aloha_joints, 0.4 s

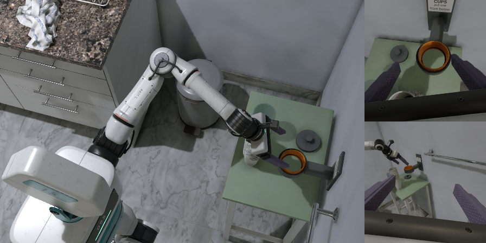R joints 34 48 33 132 -69 88 18, 359 -218 442, 54 81 -21, 77 -58 -28, 128. L joints -25 116 26 101 -97 59 55, 560 483 258, 57 23 -79, 40 -92 1, 112. Torso joints 276. Base. Camera 563 -213 1782, -21 39 -90, 91 40 -4
[-0.440, 2.030, 0.457, 1.763, -1.690, 1.023, 0.958, 0.88, 0.589, 0.838, 0.571, 2.298, -1.213, 1.532, 0.320, 1.00, 0.276, 0.000, 0.000, 0.000]

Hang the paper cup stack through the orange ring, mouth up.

[-0.020, 1.504, 0.420, 2.010, -1.935, 1.378, 0.688, 0.86, 0.588, 0.839, 0.572, 2.297, -1.213, 1.533, 0.319, 1.00, 0.276, 0.000, 0.000, -0.001]
